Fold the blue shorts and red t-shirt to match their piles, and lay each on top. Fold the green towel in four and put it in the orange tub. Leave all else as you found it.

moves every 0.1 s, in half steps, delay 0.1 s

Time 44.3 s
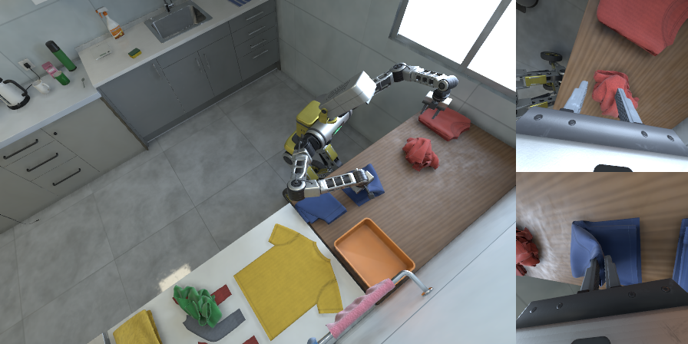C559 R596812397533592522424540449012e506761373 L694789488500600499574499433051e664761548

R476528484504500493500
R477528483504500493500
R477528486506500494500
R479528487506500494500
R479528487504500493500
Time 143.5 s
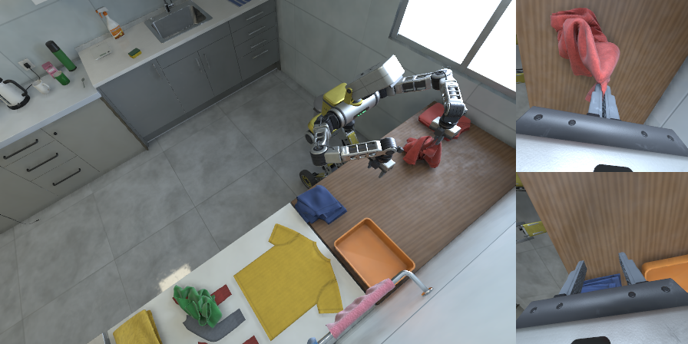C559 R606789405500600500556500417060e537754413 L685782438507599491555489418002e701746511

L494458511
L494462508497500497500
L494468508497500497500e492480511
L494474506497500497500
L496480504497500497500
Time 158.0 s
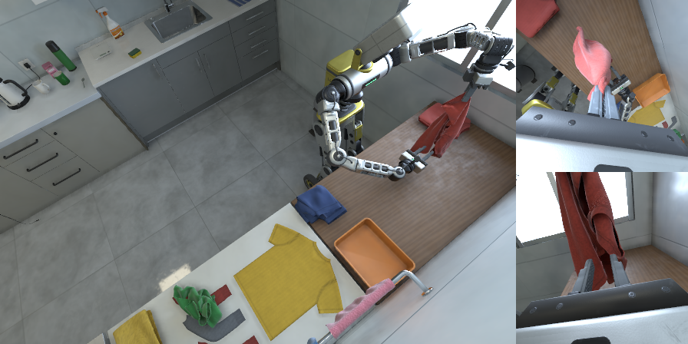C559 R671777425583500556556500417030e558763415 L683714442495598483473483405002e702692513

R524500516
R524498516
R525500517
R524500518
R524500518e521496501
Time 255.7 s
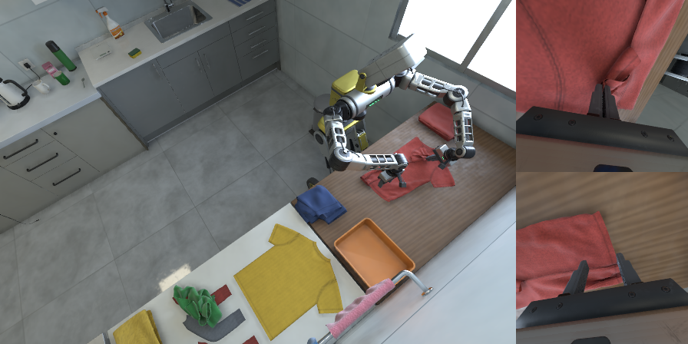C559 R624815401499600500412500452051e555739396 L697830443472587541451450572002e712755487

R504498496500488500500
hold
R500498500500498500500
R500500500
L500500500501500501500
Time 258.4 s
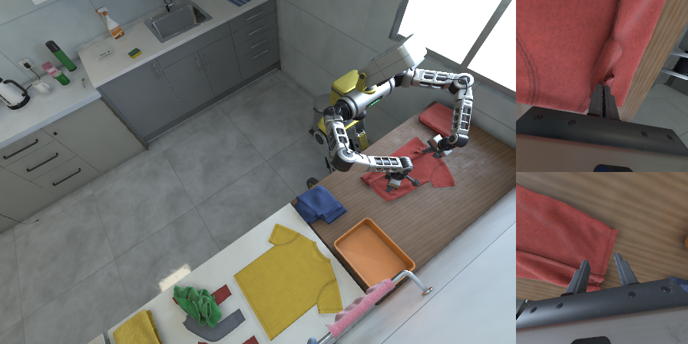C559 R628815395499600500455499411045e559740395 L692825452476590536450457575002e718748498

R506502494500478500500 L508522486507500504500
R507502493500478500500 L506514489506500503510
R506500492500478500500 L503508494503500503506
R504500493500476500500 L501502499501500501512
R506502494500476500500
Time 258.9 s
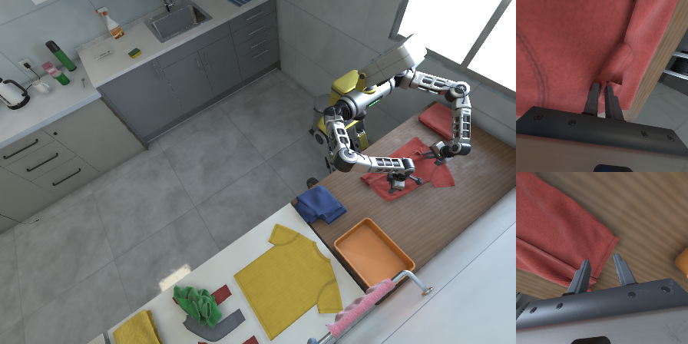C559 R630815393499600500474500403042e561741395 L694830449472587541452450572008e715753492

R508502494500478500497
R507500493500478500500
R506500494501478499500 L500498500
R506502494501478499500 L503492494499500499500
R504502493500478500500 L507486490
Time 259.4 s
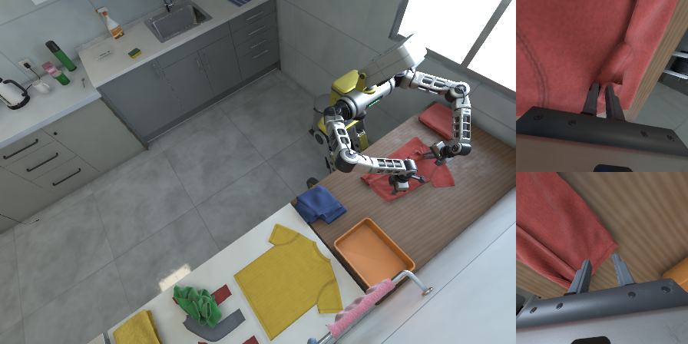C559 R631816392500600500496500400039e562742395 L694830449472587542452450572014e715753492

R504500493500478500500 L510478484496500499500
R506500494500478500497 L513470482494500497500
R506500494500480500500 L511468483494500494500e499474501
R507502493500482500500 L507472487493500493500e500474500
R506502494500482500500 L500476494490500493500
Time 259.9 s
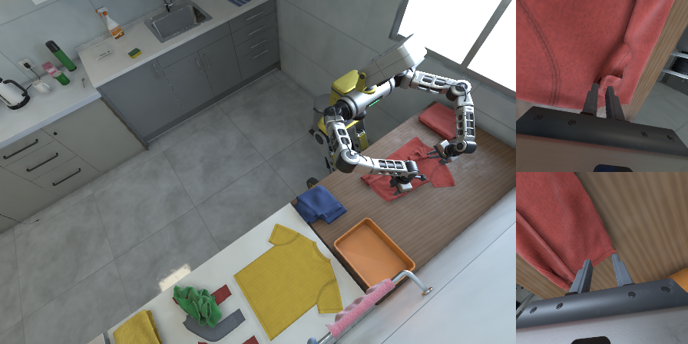C559 R633816390500600500516500401036e563743395 L697824445475589538451454574014e715750491

R504500496499482499500 L493480501487500493500
R504500496499482499500 L483484511486500492500
R504502496500482500500 L475482514483500489500
R504502496500484500500 L467484518482500487500
R504500496500486500500 L463484520480500486500
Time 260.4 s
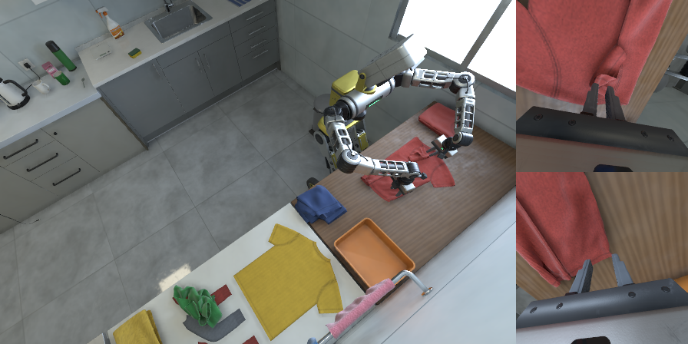C559 R634816389500600500533500406036e565743395 L694818446482595527447468579014e718743498

R504500496500488500500 L462486521479500487500
R503500497500488500500 L460486523479500487500
R503500497500488500500 L463488523480500489500e504472527
R503500497500490500497 L466488520483500489500
R503500497500492500497 L473492516487500490500
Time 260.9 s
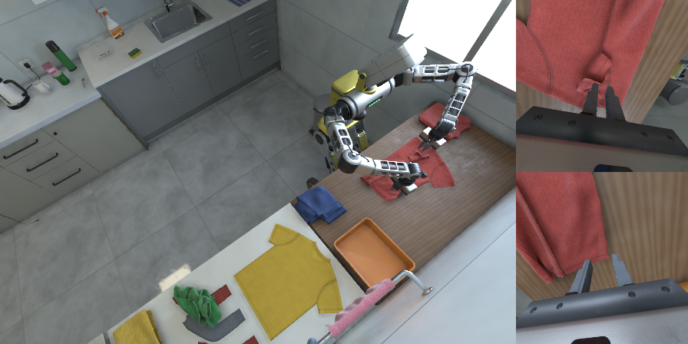C559 R635816388500600500544500410036e565744395 L684814452495600508445491583014e720736507

R503500497500494500500 L480494511490500493500
R501500499500496500500 L489496506
hold
hold
hold
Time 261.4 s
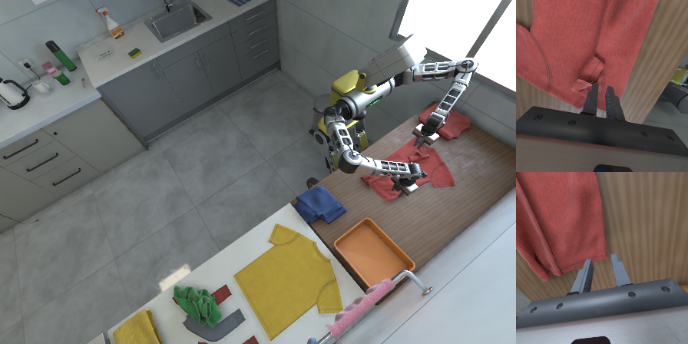C559 R636816387500600500548500413033e566744395 L679813454500600500445500583014e720733508

hold
hold
L501512507500512500497
L501524516500524500494
L501532521500530500500
L501536521500532500500
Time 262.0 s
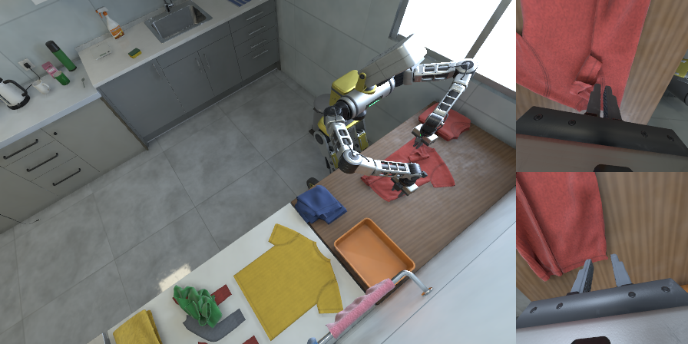C559 R636816387500600500548500412033e566744395 L679816456500600500455500589007e721735509

L500538517500528500500
L500538514500522500500
L500536508
L500536503
L500536500500500500500e499512487
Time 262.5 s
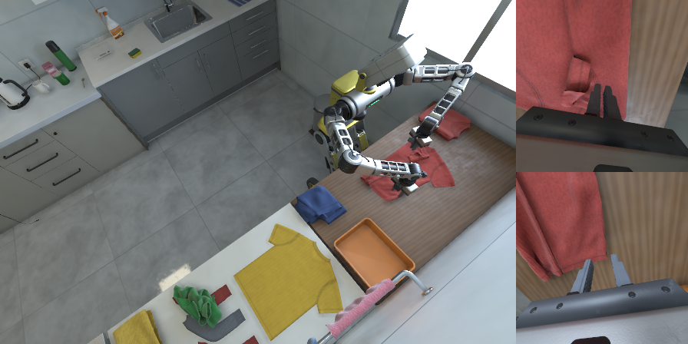C559 R636816387500600500548500412033e566744395 L680826460500600500472500596007e722740510

L501534499
L500528500
L500522500e503522500
hold
R500500500
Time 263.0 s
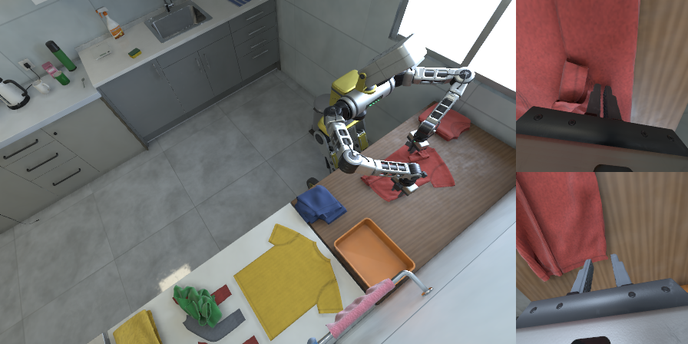C559 R636816387500600500548500412033e566744395 L679834460500600500472500596007e722744507

L500500500500500500497
hold
L500500500500500500508
L500500500
hold
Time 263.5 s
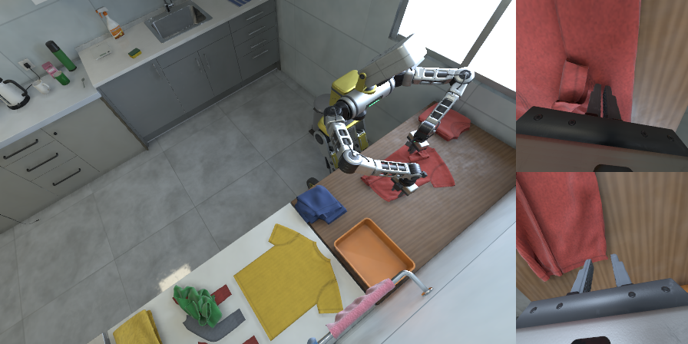C559 R636816387500600500548500412033e566744395 L680834460500600500472500596006e722745507

hold
hold
L500502500
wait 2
L500500497500500500510
L501502493
L503502489500500500510
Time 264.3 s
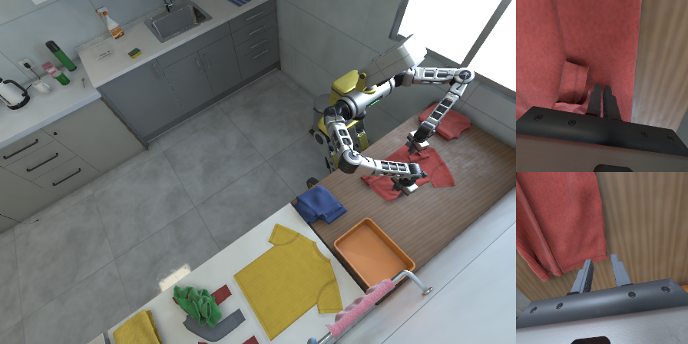C559 R636816387500600500548500412033e566744395 L680834460500600500472500596015e722745507

L503500489
L503500489499502501511
L503502489
L503502489500500500510
L503502489
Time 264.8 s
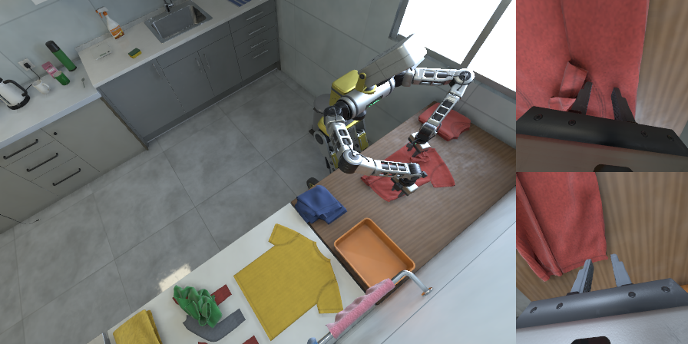C559 R636816387500600500548500412033e566744395 L680835457499600500473500596036e721746506

L504504490500500500510
L506504489
L503504489500500500510
L503506489
L503504489500500500510
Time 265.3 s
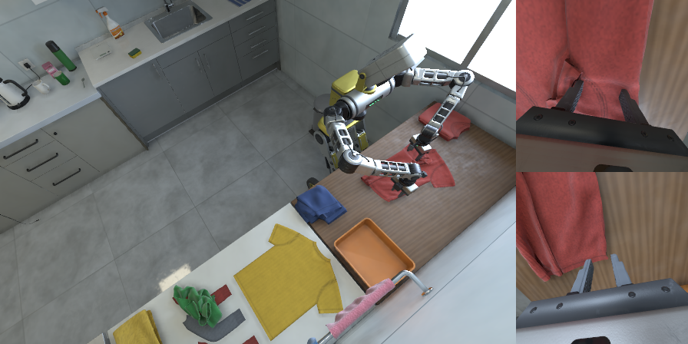C559 R636816387500600500548500412033e566744395 L681835454500600500473500596066e721746504

L503504489
L504504490500500500510
L506504489
L503504489500500500511
L503504489
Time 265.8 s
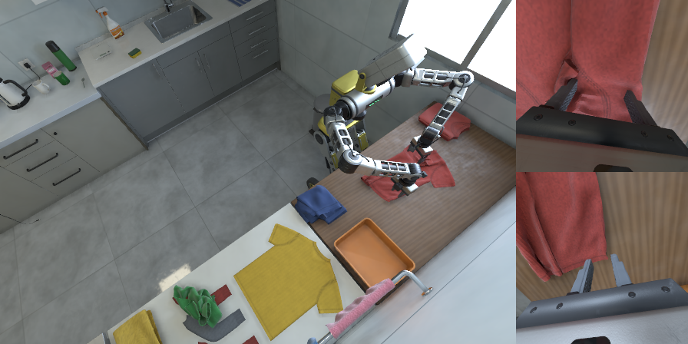C559 R636816387500600500548500412033e566744395 L682835451500600500473500596085e720747502

L503504489500500500510
L504504487
L504504490
hold
hold
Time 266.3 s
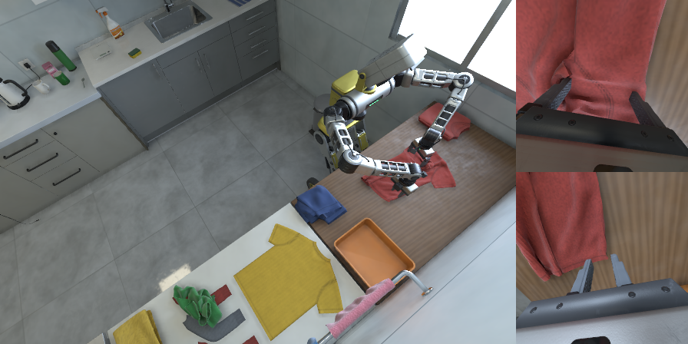C559 R636816387500600500548500412033e566744395 L683835448499600500473500596105e720747501

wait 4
L500504503
L497504508500498497500
L494504511
L494504514
L494504514
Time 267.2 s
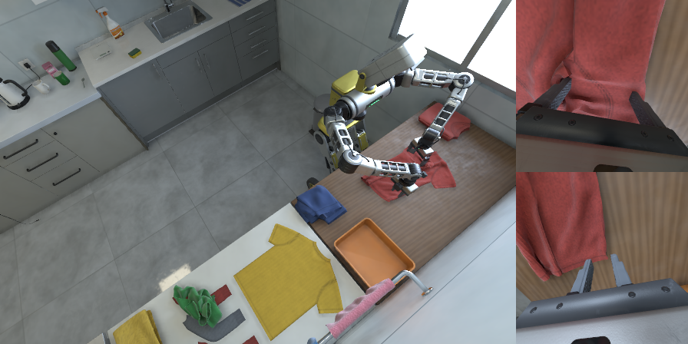C559 R636816387500600500548500412033e566744395 L682835449501600500472501596105e720747501

L494504514
L494504514
L493504516
L494506514
L493504513
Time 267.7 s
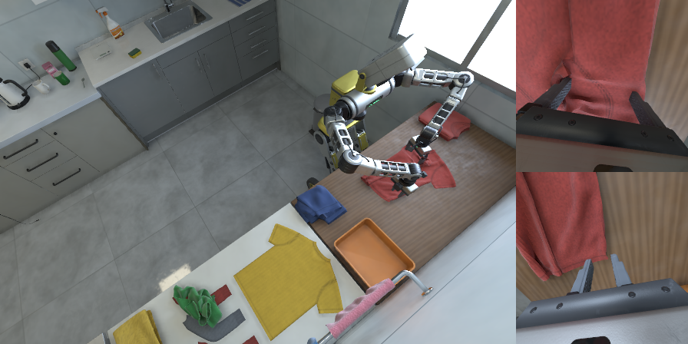C559 R636816387500600500548500412033e566744395 L681835452501600500472500596105e720747502

L492504514
L493506516
hold
L499504507
L499504504
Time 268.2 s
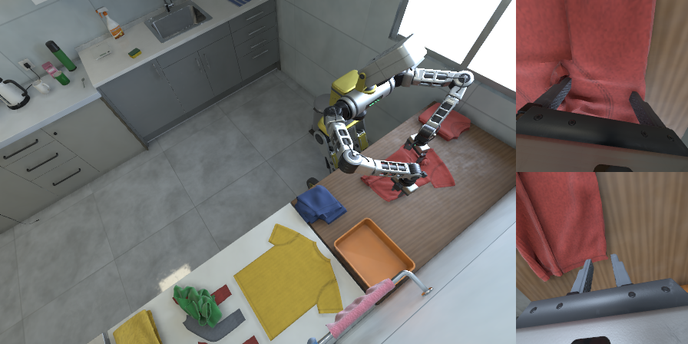C559 R636816387500600500548500412033e566744395 L679835455501600500472500596105e721747503

hold
hold
L500494503
L500482503
L500472500499502501500
L500466500
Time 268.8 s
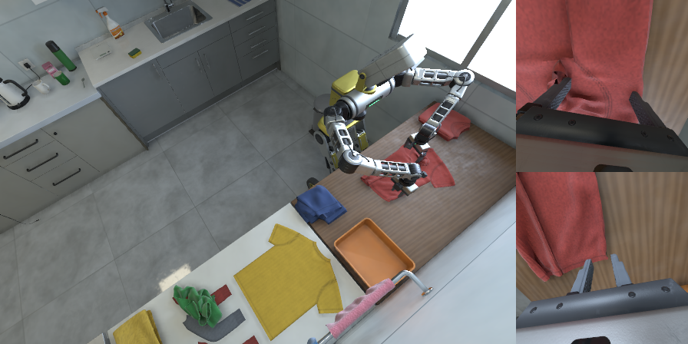C559 R636816387500600500548500412033e566744395 L679833455501600500472500596106e721746504

L500466500501500501500
L500470500501500501500
L503474497500504500500
L504476496500506500496
L508476492500512500500
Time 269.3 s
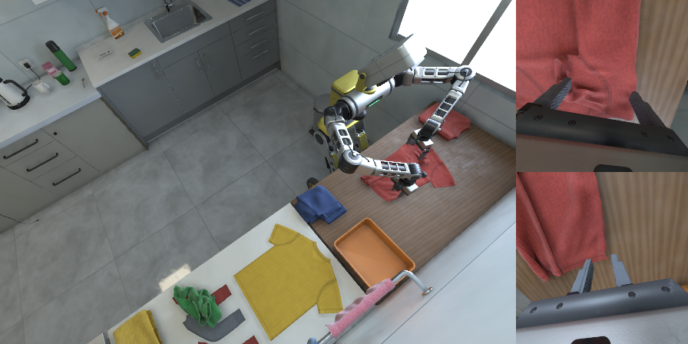C559 R636816387500600500548500412033e566744395 L679825455500600500474500597106e721742507

L513476487500516500495
L516478484500522500500
L518480482500526500494e499486501
L521478479500530500500
L523478477500532500494
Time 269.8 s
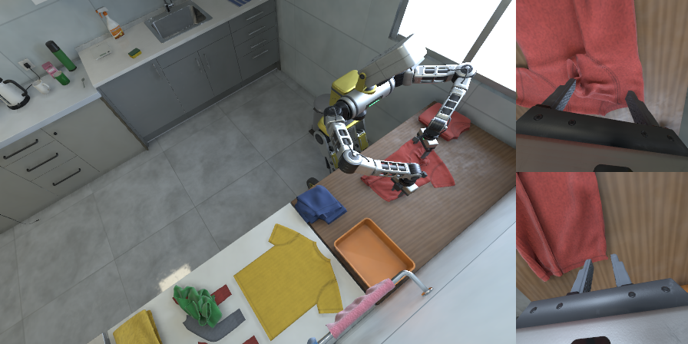C559 R636816387500600500548500412033e566744395 L683819452499600500491500600091e721739508

L524480476500534500500
L527482476500536500493
L525482475500536500500
L527482473500536500494
L525484475500536500500
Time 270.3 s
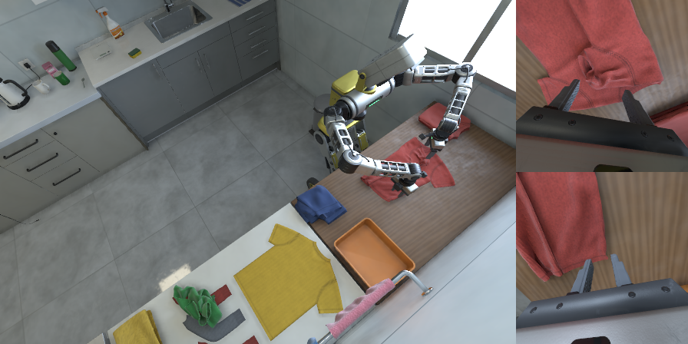C559 R636816387500600500548500412033e566744395 L690813445499600500523500597078e721738507

L525486475500536500495
L524486476499534499500e496496490
L523488477499532499495e494492489
L521488482500528500500
L518490484500524500500
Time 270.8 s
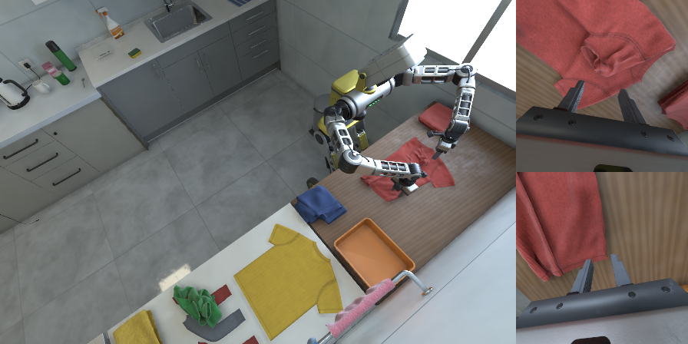C559 R636816387500600500548500412033e566744395 L697809438500600500555500583062e720738505

L513492487500518500500
L510494490500514500500
L506496494500508500500
L503498497500502500497
L500500500500500500497
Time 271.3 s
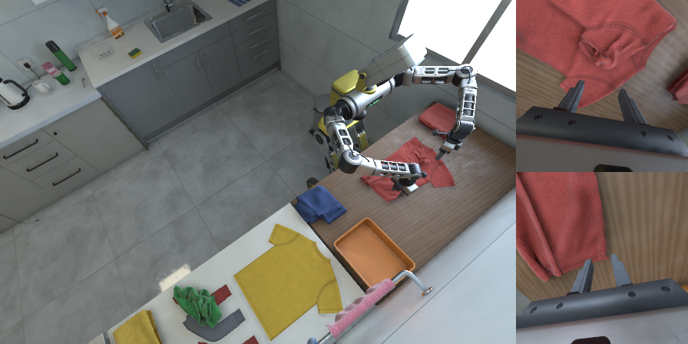C559 R636816387500600500548500412033e566744395 L700807435499600500566500575062e719738503

L500500500
hold
hold
R500502500 L504506493499506499500
R497506500 L510512484499514499496
R497508500500502500500 L513516479500520500500
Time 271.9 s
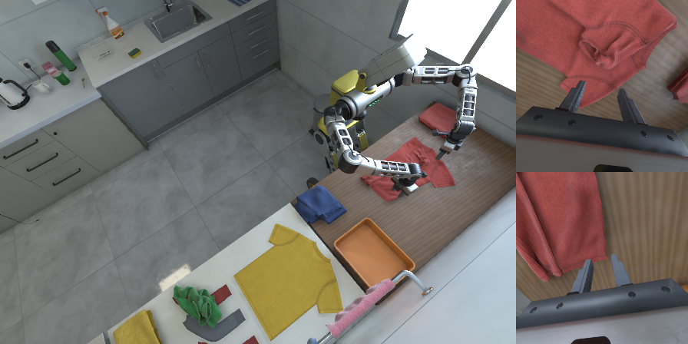C559 R636816387500600500548500412033e566744395 L700808435500600500567500574059e719738503

R497510500 L514516475500524500497
R497510500 L516520473500526500500
R497512500500502500500 L517522472500528500496
R497512500 L520524469500530500500
R497512500500502500500 L521524467499532499496
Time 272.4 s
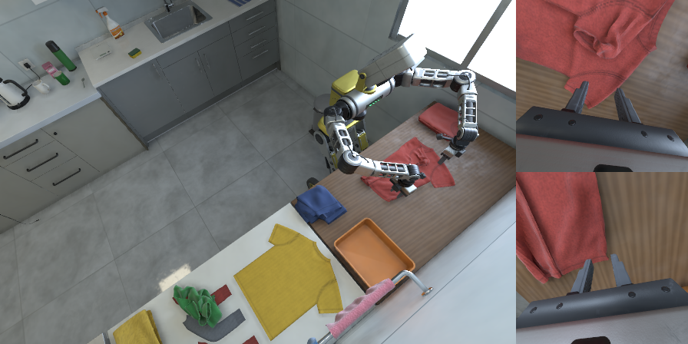C559 R635819387500600500547500412033e566745395 L704813428499600500582500557048e717742497

R497512500 L521524467499532499500
R496514501500502500500 L520524466500532500497
R496512501 L520524466500532500500
R497512500500502500500e500498500 L520524469499532499497e480514469
R497512500500502500500 L518522470499530499500
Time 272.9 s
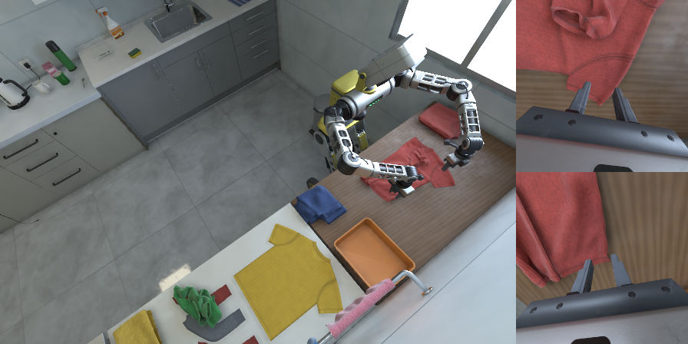C559 R634822387500600500546500411033e565747395 L710819419499600500595501530041e713749489

R497510500500502500500 L517520472499526499497
R497510500 L516518473499524499500
R497508500 L514516477500522500500
R497506500500502500500 L511512483500518500500
R500506500 L507510487499512499500
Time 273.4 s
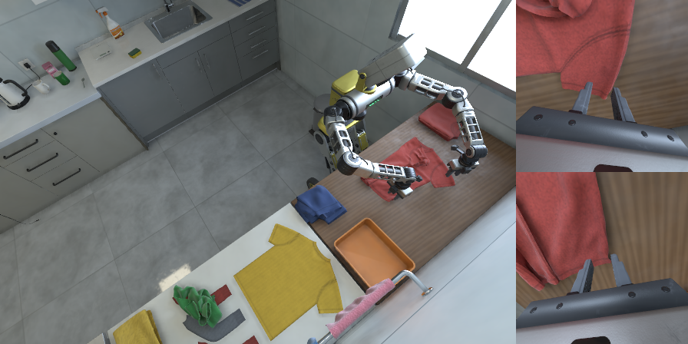C559 R633825387500600500544500410033e565747395 L714824412500600500600500506035e707753482

L506504492499506499500
R500500500 L503502497
hold
hold
R500508500 L501508501
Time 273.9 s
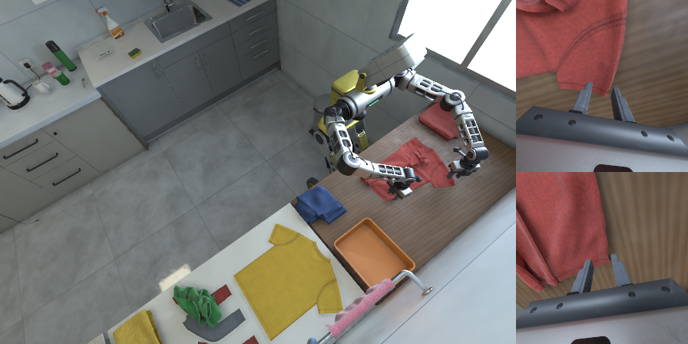C559 R633826387500600500544500410033e565748395 L715826410500600499600500500035e706755480

R500516500 L503516503
R500522500 L504522504
R501524499 L506524506501500499500
R501524499 L506524506
R501524499 L504524504
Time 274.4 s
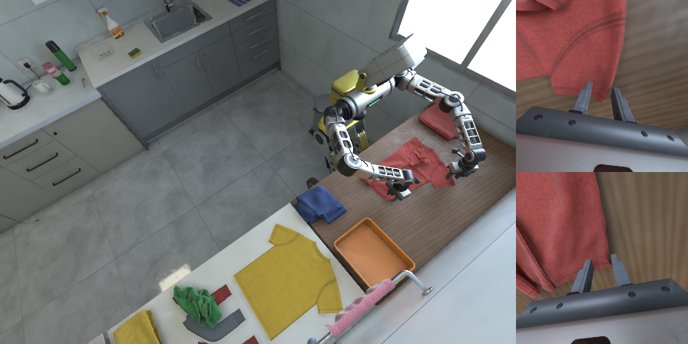C559 R633831387500600500544500410033e566750395 L716831411501600500600499500035e706757480

R499520499 L504520504
R499516499 L503516503
R499508499 L501510501
hold
R500500500
